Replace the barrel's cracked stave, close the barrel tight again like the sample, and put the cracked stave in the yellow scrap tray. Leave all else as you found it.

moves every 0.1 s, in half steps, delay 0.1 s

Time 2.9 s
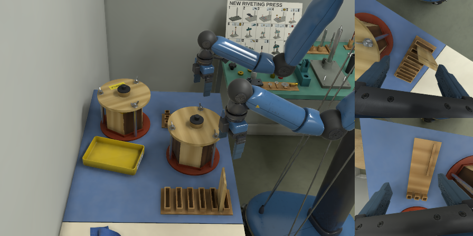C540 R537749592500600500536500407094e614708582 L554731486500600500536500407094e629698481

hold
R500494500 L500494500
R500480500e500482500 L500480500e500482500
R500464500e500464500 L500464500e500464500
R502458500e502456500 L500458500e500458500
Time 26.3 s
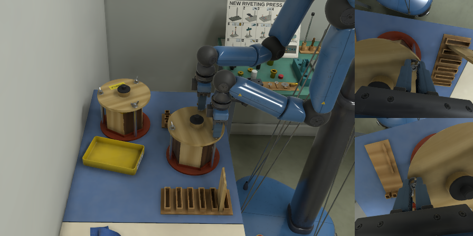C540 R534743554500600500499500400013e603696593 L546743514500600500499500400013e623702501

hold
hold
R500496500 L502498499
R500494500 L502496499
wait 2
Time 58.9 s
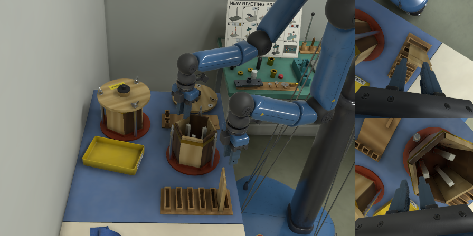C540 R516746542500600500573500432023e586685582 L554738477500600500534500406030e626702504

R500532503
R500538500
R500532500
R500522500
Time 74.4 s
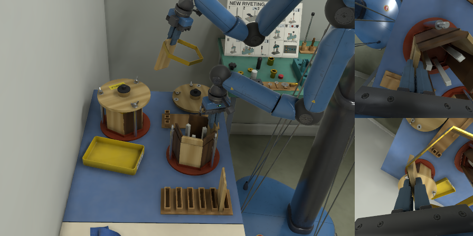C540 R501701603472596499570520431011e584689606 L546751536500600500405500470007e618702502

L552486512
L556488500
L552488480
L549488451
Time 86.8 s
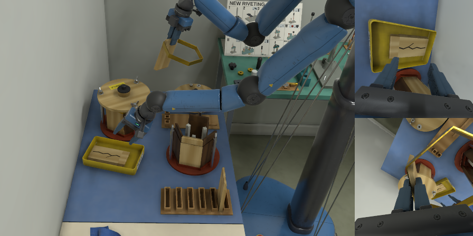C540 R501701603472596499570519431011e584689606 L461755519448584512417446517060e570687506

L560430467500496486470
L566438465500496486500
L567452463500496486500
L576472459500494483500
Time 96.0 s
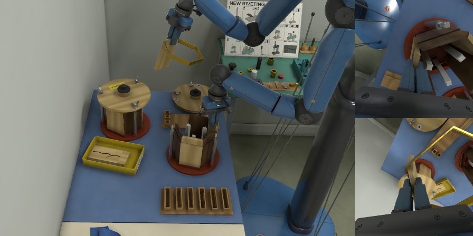C540 R501701603472596499570520431011e584689606 L545752536501600500405500470007e617702503

L500510500
L500510500
L500510500
L502510499
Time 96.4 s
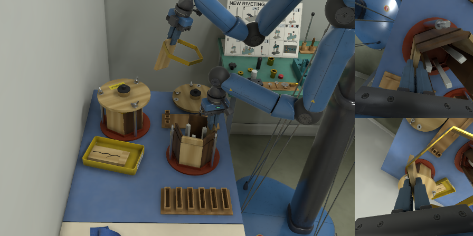C540 R501701603472596499570520431011e584689606 L545754535500600499405500470007e617702503

L502508499
L501502502502500499500
hold
hold
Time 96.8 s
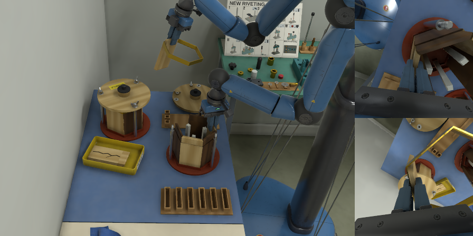C540 R502701603472596499570520431011e584689606 L545755535500600500405500470007e617702502

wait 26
L500498500500500500500
hold
hold
hold
hold
L502500499500500500515
hold
hold
hold
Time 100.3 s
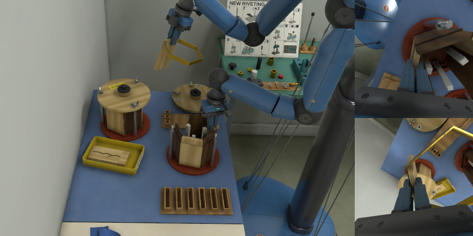C540 R501701603472596499570520431011e584689606 L545755535500600500405500470007e617702503

hold
hold
R503498493 L501494502500498500500
R505498482 L503486500500490500500
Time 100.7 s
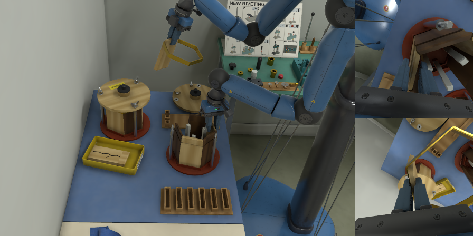C540 R501701603472596499570520431011e584689606 L545755535501600499405500470022e617702502

R507500465 L502470499501480502500
R511500443 L502448499500468500500
R515502421499498498500 L503436493500458500508
R519504406498498497500 L505444482500454500500
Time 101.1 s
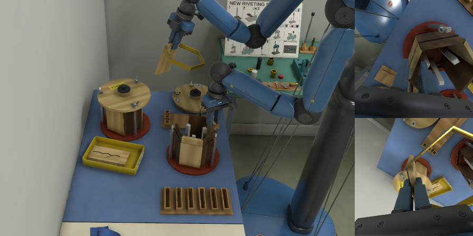C540 R503702593472596499570520432011e585690603 L545747535500600500412500452022e617702503

R521504397495498496500 L508462460502452499500
R519502396495498496500 L512480433502446499500
R521502395495498493500 L514492412500442500500
R521504395494500492500 L517496402497440500500
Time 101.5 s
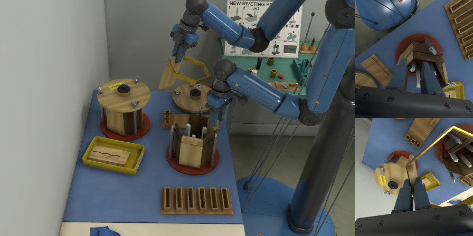C540 R507703570475597496572516432011e586689595 L547739524500600501438501422030e619702501

R521506397493500490500 L519496399499436498500
R519508406495498486500 L517496400500436500500
R519518426498498484500 L517496400498436501500
R515536455503500480500 L517496400497436500500
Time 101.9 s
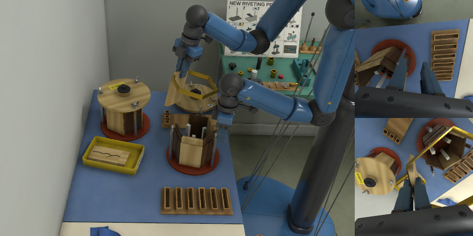C540 R512706548484598494573508432011e585686585 L550738502500600501482501402030e627702501

R511554480507500478500 L516498405499440498500
R508568494508500480500 L513498418497448500500
R506574501507500485500 L510498434497460500500
R506574501 L506498457498474501500
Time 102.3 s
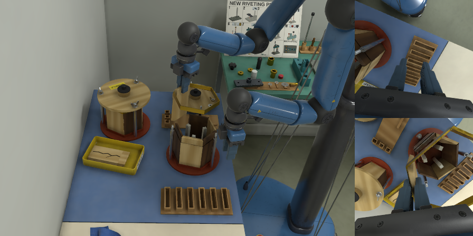C540 R514719544499600500573501432011e582683581 L554738482500600501525501403030e627702504

R504572499 L505498477498486501500
R505566497 L503500490499494498500
R505556497 L502500499
R507548495
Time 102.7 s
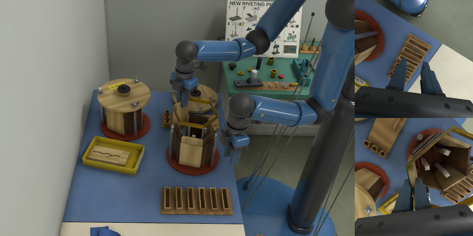C540 R515735543500600500573500432011e584684582 L555738477500600501535500406030e626702504

R507540495
R505530497
R503518498
R502506499
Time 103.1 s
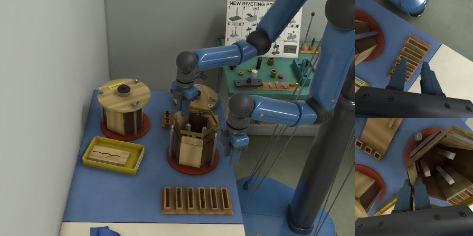C540 R516744543500600500573500432011e585685582 L555738477501600500535500406030e626702504

hold
hold
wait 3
L498498501
hold
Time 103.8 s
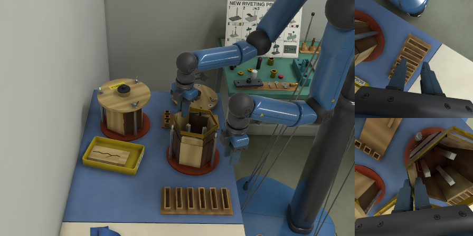C540 R516745542500600500573500432011e585685582 L554738477501600500535500406030e626702504

L501500502
hold
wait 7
R503500500
R504504499
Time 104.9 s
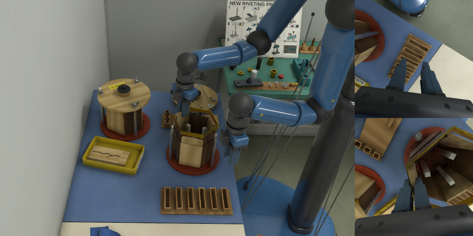C540 R516745542500600500573500432011e585685582 L554738478501600500535500406030e626702504

R504508499
R503508500
R502508499
R502508499
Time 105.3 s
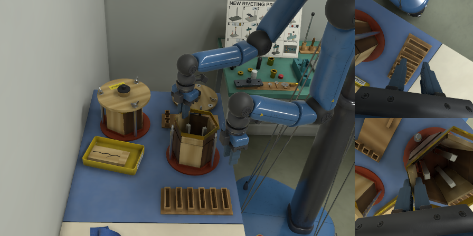C540 R516747542500600500573500432011e586685582 L554738478501600500535500406030e626702504

R500508500
R501508502
R501508502
R502510499
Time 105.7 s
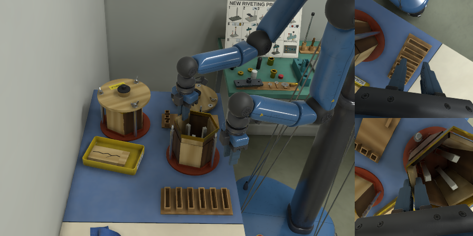C540 R516749542500600500573500432011e585685582 L554738478501600500535500406030e626702504

R502508499
R500508500
R500508500
R500508500
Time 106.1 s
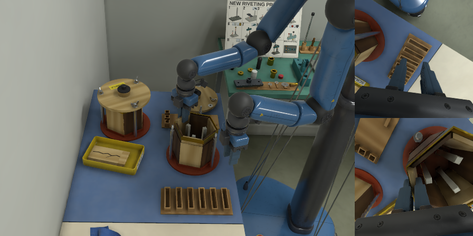C540 R516752542500600500573500432011e585685582 L554738478501600500535500406030e626702504

R502508499
R502508499
R500508500
R501508502
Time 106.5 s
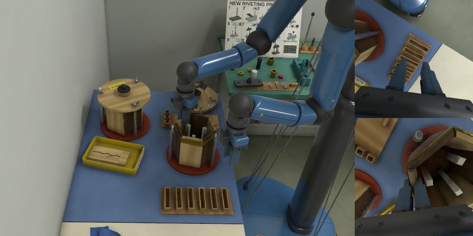C540 R516754542500600500573500432011e585685582 L554738478501600500535500406030e626702504

R501508502
hold
hold
hold
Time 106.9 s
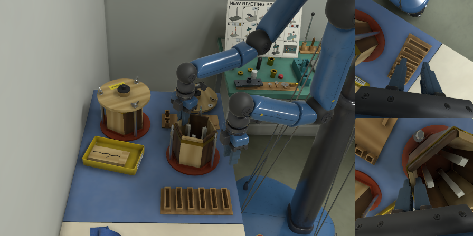C540 R516755542500600500573500432011e585685582 L555738478500600500535500406030e626702504

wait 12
R500504500500500500512
hold
hold
R500502500
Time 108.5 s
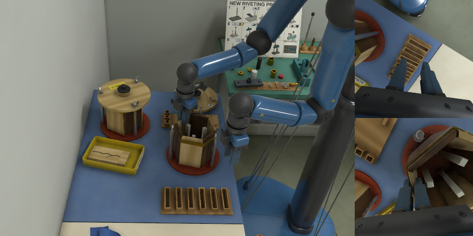C540 R516755542500600500573500432015e585685582 L555738478500600500535500406030e626702504

R500496500
R503486500500502500500
R503468500500504500500
R500446500500508500500
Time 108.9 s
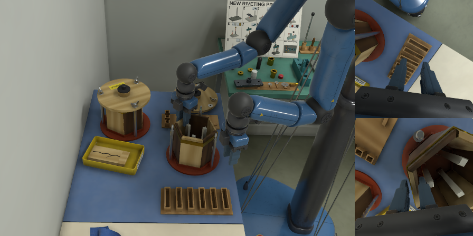C540 R516755542500600500573500432023e585685582 L554738478501600500535500406030e626702504

R500434503500510500540
R503442518500510500540
R508458536500510500540
R515480566500512497540
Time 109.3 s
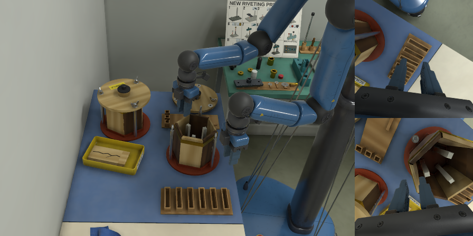C540 R517742544499600500568500427031e587686583 L554738478500600500535500406030e626702504

R519494589500512497533
R523500601500514500500
R522500604500514500500
R522500604500514500500
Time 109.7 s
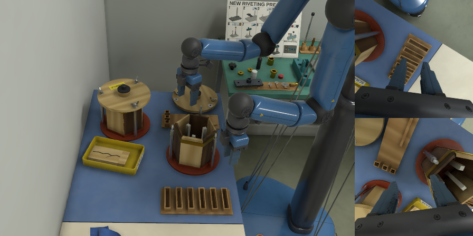C540 R520739562500600500561500421073e593692593 L554738478501600501535500406030e626702504

R521502603502514499500
R522506600502514499500
R522514597502514499500
R519534589503514500500
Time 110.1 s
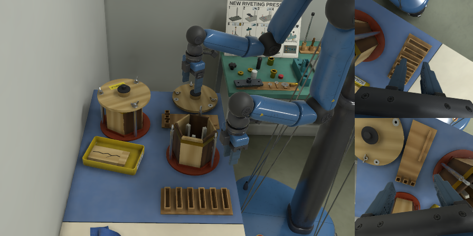C540 R525740585500600499552499414079e602697602 L554738478500600500535500406030e626702504

R516552582501514502500
R516566574500514500500
R515572573500514500500
R515574573502514499500
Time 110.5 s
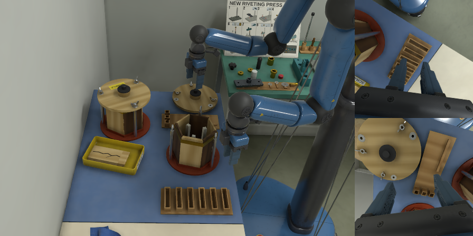C540 R529750604500600499542499409079e609699608 L555738478500600500535500406030e626702504

R515570570503512500500
R515564563501512502500
R512552552500510500500
R507534534500506500500
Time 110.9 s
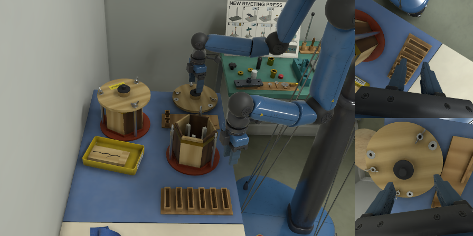C540 R533766619500600500533500406079e612700611 L554738478500600500535500406030e626702504

R504520519501504502500
hold
R501500502
R500498500
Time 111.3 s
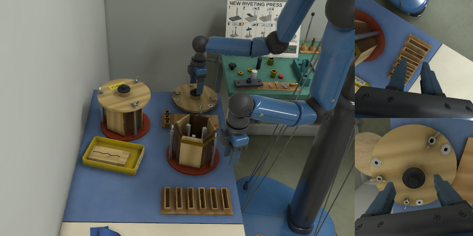C540 R534772624500600500530500404079e612700612 L554738478500600500535500406030e626702504

hold
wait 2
R498500501
hold
hold
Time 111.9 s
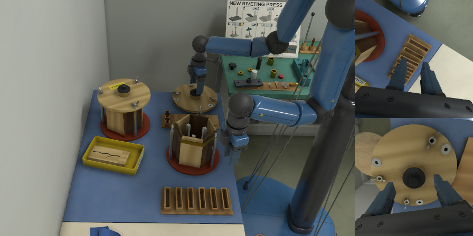C540 R534772624500600500530500404079e612700612 L554738478500600500535500406030e626702504

hold
R500510500
R502522499
R502536499
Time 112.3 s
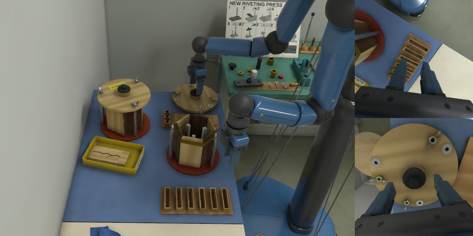C540 R534773624500600500530500404079e611700612 L554738478500600500535500406030e626702504

R502546499
R500540500
R500526500
R500512500
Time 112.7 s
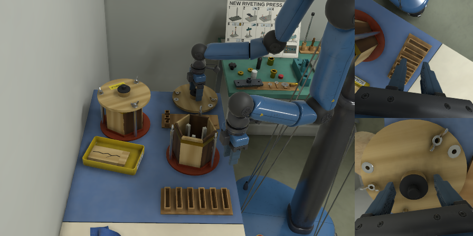C540 R534782624500600500530500404079e609699612 L554738478500600500535500406030e626702504

hold
hold
R503500500500500500460
R503500500500500500460
R500500500500500500460
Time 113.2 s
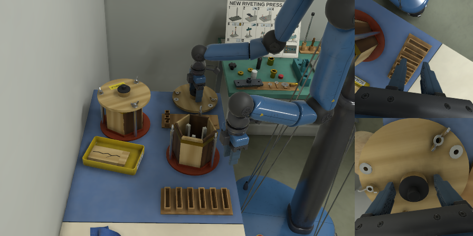C540 R534783624500600500530500404079e609699612 L554738478500600500535500406030e626702504

hold
R500500500500500500460
R500500500500500500460
R500500500500500500490
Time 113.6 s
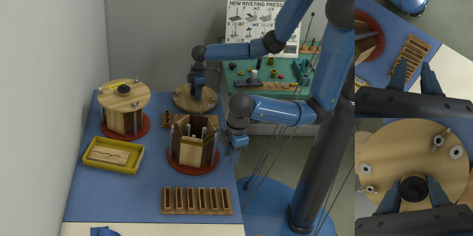C540 R534783624500600500530500404053e609699612 L554738478500600500535500406030e626702504

R500500500500500500490
R500500500500500500490
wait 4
R500494500 L500500500500504500500
R500484500 L500500500500510500500
R500470500 L500498500500516500500
R499458498 L500498500500524500500
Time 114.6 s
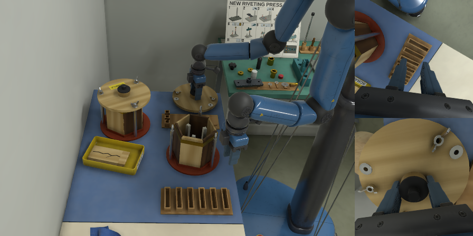C540 R534782624500600500530500404052e609699612 L554738478501600500531500405030e626702504

R500448493 L500500500500528500500
R500444483 L501500502500526500500
R499442467 L500500500501518502500
R497440451 L500500500501512502500
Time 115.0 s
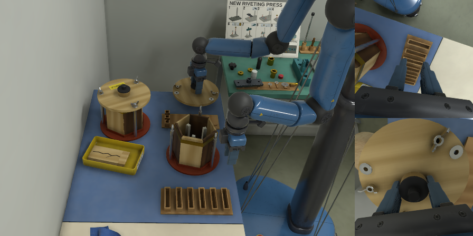C540 R534771622500600500529500404052e612700611 L554738478501600500512500401030e626702504

R497438441
R497436436
R495434435
R495434435
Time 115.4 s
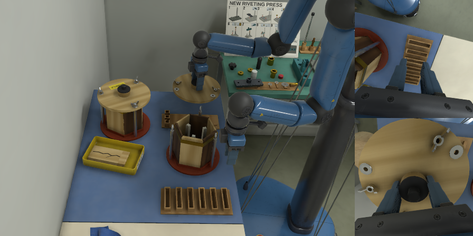C540 R533758610500600500530500404052e613700609 L554738478500600501507501400030e626702504

R495434435
R497436436
R497442436
R497450436
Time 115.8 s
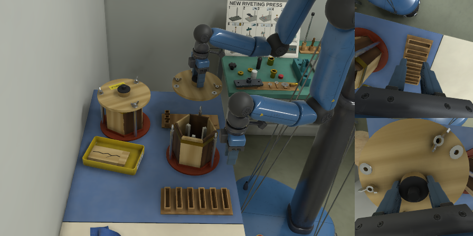C540 R532743596500600500530500404052e610700606 L554738478500600501507501400030e626702504

R495466435
R495482427
R495492413
R495496403
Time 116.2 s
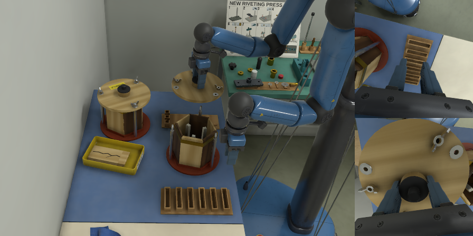C540 R531736580500600500529500404052e606698601 L554738478500600501507501400030e626702504

R495498399
R496498397
R496498400
R495498403
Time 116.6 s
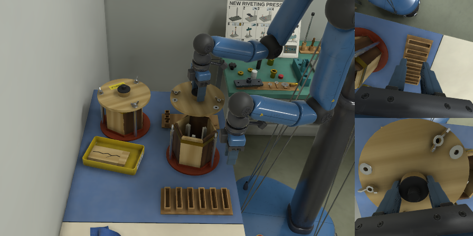C540 R530736558500600500529500404052e600695593 L554738478500600501507501400030e626702504

R495498413
R496498425
R497498441
R498496455
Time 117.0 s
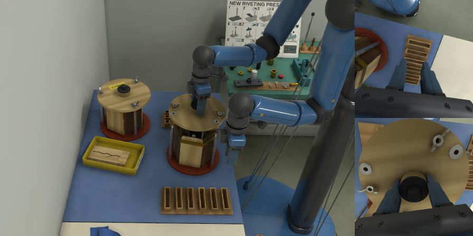C540 R529736538500600500530500404052e594690583 L554738478500600501507501400030e626702504

R499496471
R500498483
R500498493
hold
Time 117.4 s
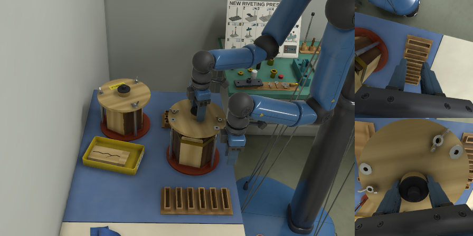C540 R529736531500600500529500404052e592688579 L554738478500600501507501400030e626702504

hold
hold
R500502500
R500508500
R501508502
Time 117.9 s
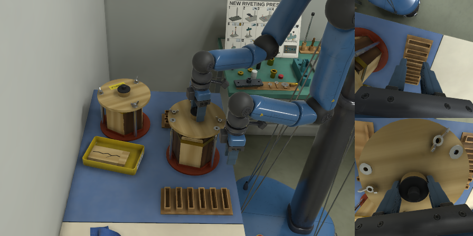C540 R529736531500600500530500404052e592688579 L554738478500600501507501400030e626702504

R501508502
R500510500
R500510500
R503508500
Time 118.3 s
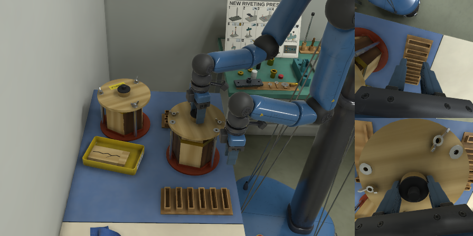C540 R529739531500600500530500404052e592688579 L554738478500600501507501400030e626702504

R501510502
R500510500
R500508500
R500508500
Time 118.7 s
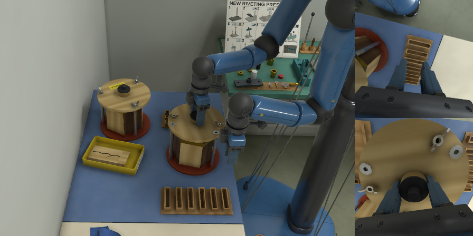C540 R529741531500600500529500404052e592688579 L554738478500600501507501400030e626702504

R500508500
R501508502
R501510502
R500510500
